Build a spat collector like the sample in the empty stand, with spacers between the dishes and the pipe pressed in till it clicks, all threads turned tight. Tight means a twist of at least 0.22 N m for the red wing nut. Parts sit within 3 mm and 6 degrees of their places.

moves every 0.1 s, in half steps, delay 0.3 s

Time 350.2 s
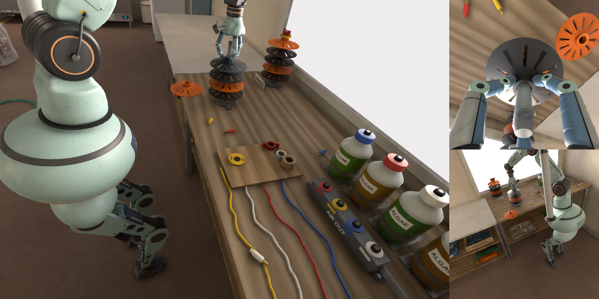C542 R518578481500600500472500596034t500476646i522512646m478512646e466477425

Rt500491500i507504500
hold
R500496500i502501500
R502484493i501501501
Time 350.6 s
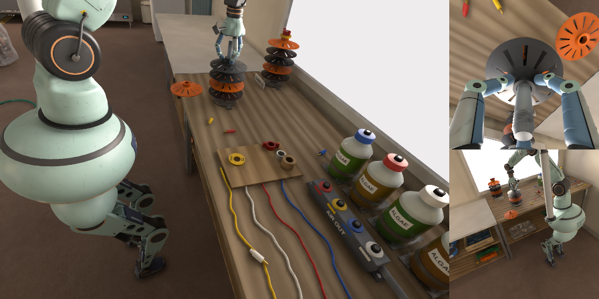C542 R518578481500600500472500596048t500467646i528516646m472515646e466477425

R506468481
R516462448t500500501
R527464418m500501500
R537476395
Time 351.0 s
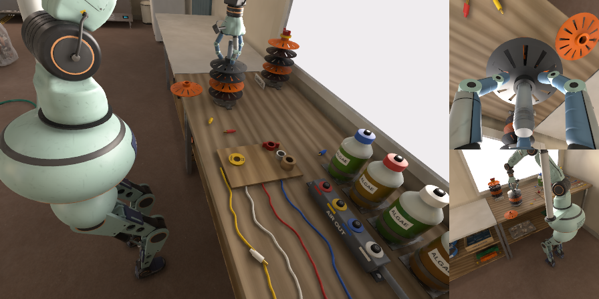C542 R518576480500600500472500596056t500464646i531518646m469517646e465475423

R546492387
R554514385498496501500
R559536392497488500500t500504500i497498500m504498501
R561552398499478498500t500505499i495497499m504498500
